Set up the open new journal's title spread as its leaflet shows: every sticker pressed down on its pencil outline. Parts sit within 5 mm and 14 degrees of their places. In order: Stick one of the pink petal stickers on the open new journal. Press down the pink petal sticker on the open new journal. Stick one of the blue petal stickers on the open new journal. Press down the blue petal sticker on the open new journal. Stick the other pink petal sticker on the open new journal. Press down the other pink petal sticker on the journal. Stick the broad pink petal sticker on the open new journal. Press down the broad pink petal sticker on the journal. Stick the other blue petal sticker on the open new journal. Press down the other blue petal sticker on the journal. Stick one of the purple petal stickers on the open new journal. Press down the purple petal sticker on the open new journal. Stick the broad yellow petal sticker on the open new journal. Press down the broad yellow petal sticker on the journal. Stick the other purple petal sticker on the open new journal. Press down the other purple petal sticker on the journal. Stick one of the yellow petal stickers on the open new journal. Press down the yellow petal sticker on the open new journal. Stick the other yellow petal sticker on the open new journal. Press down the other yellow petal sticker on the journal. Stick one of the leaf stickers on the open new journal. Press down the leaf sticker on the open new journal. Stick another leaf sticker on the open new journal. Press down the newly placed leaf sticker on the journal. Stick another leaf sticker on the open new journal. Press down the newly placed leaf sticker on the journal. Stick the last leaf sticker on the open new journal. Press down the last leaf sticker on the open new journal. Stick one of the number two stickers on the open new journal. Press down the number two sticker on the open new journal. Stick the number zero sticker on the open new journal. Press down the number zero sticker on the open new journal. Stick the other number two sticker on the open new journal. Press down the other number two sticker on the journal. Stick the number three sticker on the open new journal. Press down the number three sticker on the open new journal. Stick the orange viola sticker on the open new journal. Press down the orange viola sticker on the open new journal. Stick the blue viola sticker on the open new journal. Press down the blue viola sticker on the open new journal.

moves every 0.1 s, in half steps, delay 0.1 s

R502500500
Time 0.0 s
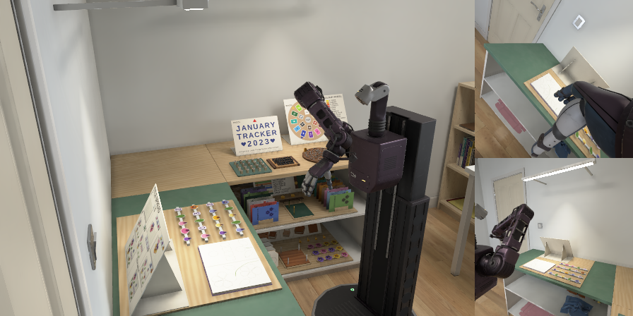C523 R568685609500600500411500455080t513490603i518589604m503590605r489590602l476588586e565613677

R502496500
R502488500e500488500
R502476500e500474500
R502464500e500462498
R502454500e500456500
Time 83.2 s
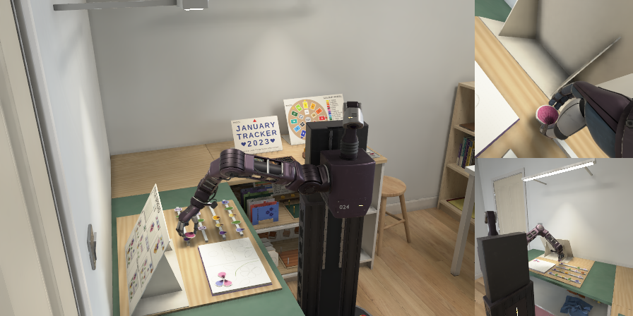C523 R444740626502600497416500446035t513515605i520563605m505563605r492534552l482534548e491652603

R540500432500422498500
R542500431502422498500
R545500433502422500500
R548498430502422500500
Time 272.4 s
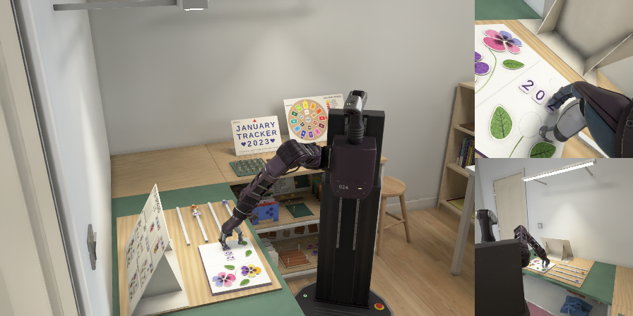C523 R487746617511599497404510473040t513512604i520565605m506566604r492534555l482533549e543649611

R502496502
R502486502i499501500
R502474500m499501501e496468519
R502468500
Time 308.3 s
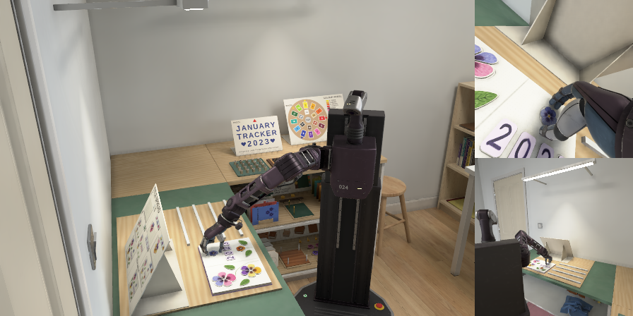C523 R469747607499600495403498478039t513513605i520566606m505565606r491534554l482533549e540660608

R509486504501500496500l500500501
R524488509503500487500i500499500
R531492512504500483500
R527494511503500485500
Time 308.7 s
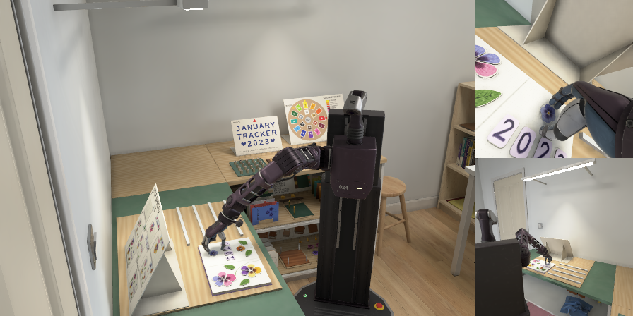C523 R471745609505600496403504478039t513513605i520565606m505565606r491534555l482533550e539656610

R518502506502500489500
R509512504
R502514502
hold
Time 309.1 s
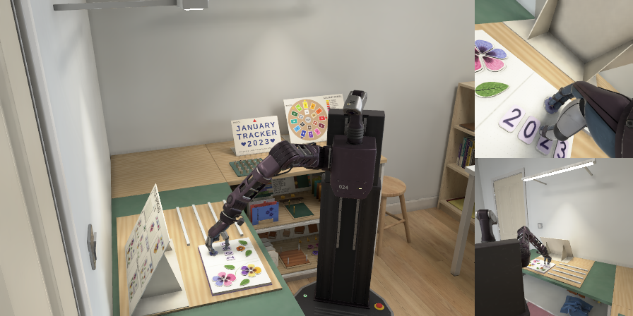C523 R474746609511599497403510478039t513513605i520565606m505565605r491534555l482533550e537651614

R502502502
R502492502e494484511
R502480502e494474518
R502468502e496466519
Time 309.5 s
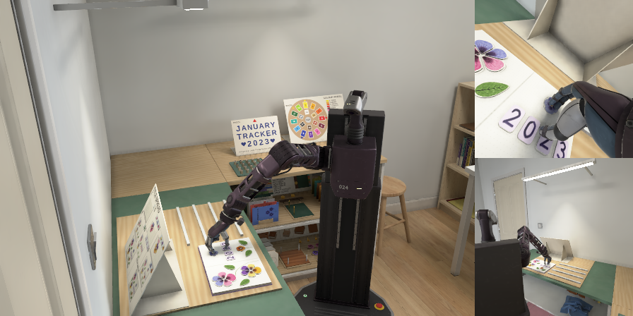C523 R474745609511599497403510478039t513513605i520565606m505565606r491534555l482533550e536651614

R504470501e498470517
R504480501e497480513
R502492500e495492507
Re497496505
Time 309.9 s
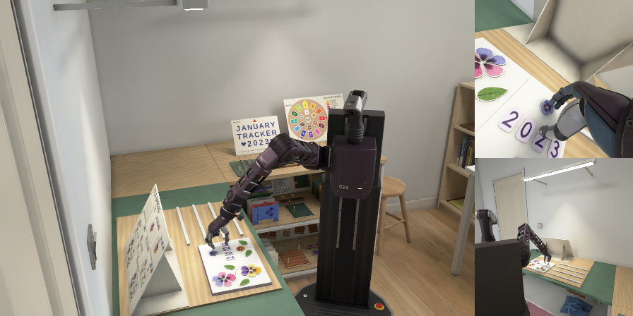C523 R474741610511599497403510478039t513513605i520565606m505565606r491534555l482533550e536645617

hold
R502498502
hold
R500496500t500495500i500506500m500505500
R491484496498496502500t500483500i500518500m500517500e495496505
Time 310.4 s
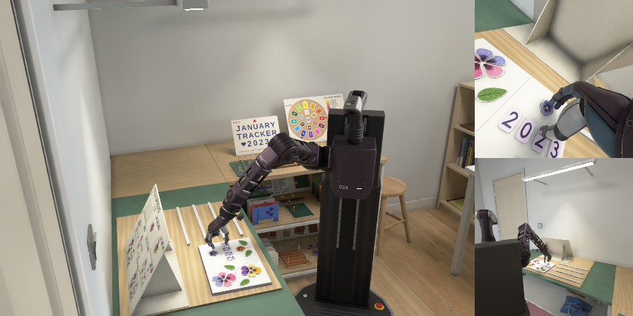C523 R474740609511599497403510478039t513513605i520565606m505566606r491534555l482533550e536645618

R480468494498492502500t500477499i500521500m500523500e494490510
R470448492498484502500m500519499e496486511
R466430495499474504500i500509498
R479416509499460506500
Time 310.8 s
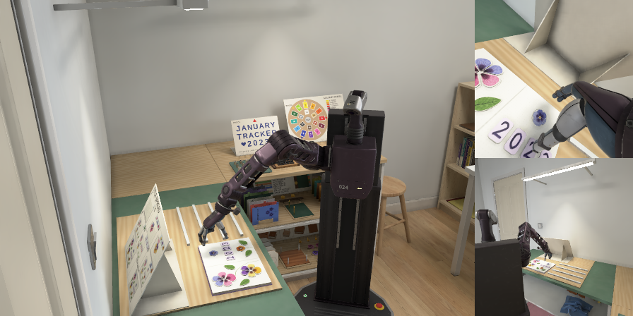C523 R469733608510599497405509470080t513492604i520586605m505588606r491534555l482533550e535643619

R504408526497450507500
R542416542495454507500e517420562
R576430547495466507500e535412568
R603450543497488505500e565422547
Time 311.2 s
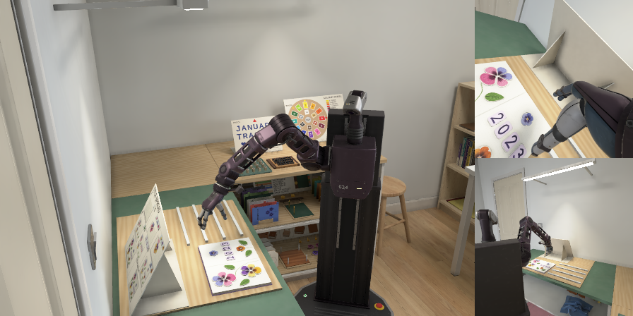C523 R472716613506600498418503442080t513490603i520589604m505590605r491534555l482533550e537631628

R618466536497510505500
R619484521498532502500
R611494511498544502500e618484478
R591502505500546500500e598490489
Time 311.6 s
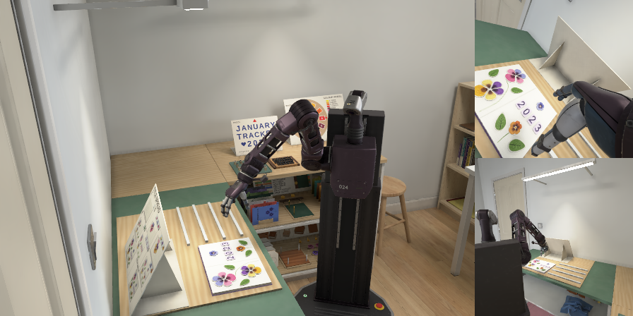C523 R495710619502600495413499451080t513490603i520589604m505590605r491534555l482533550e556619631

R570504503500540500500e577494496
R547504500500530500500e554498496
R530504498500520500500e534500499
R516502499500512500500
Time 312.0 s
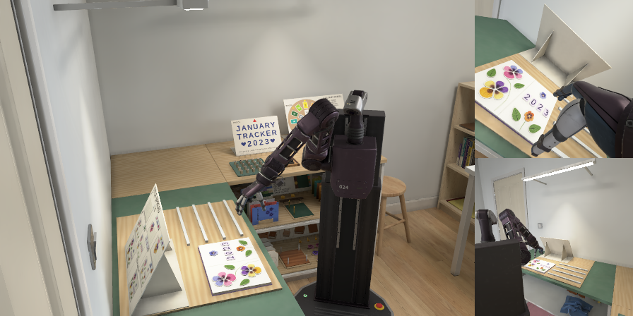C523 R507710619499600494403498474080t513490603i520589604m505590605r491534555l482533550e573618629

hold
hold
hold
hold
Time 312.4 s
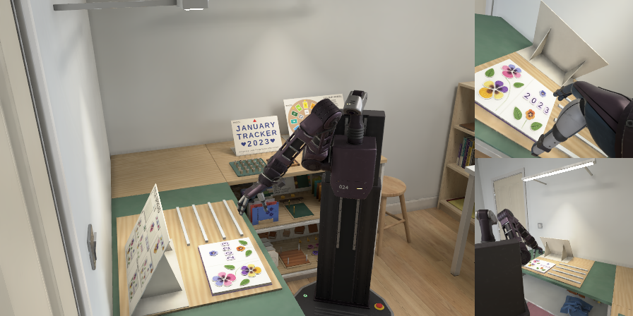C523 R508710619499600494402498478080t513490603i520589604m505590605r491534555l482533550e575618629

hold
hold
hold
hold
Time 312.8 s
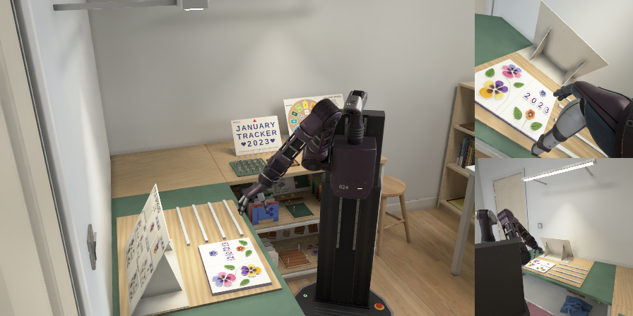C523 R508710619499600494403498478080t513490603i520589604m505590605r491534555l482533550e575618629

hold
hold
hold
hold
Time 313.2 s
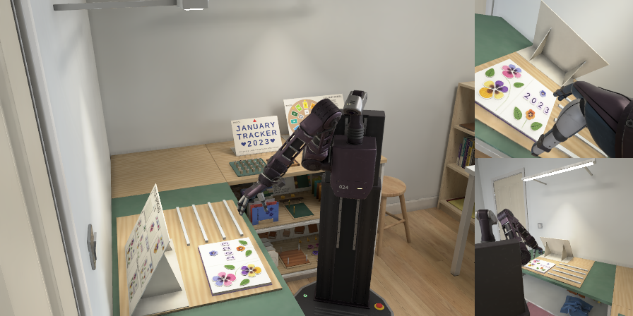C523 R508710619499600494403498478080t513490603i520589604m505590605r491534555l482533550e575618629

done
